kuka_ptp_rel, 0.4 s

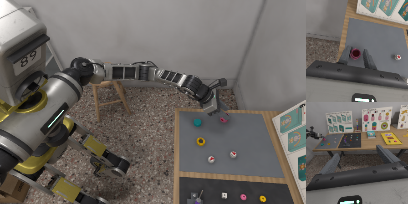R joints -10 59 90 144 -69 89 9, 260 -324 286, 89 34 -29, 39 -91 13, 110. L joints 54 46 -40 90 -146 74 40, 630 342 48, 72 15 -68, 21 -98 0, 38. Torso joints 242. Base. Camera 568 -222 691, -29 60 -74, 93 37 -6

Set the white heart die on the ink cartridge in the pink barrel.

R: PTP_REL {A1 0.01, A2 -0.08, A3 0.01, A4 -0.03, A5 0.01, A6 0.04, A7 -0.08}
L: PTP_REL {A1 1.06, A2 -0.58, A3 -0.14, A4 0.55, A5 0.22, A6 1.35, A7 -0.08}
L: GRIP(41.9)
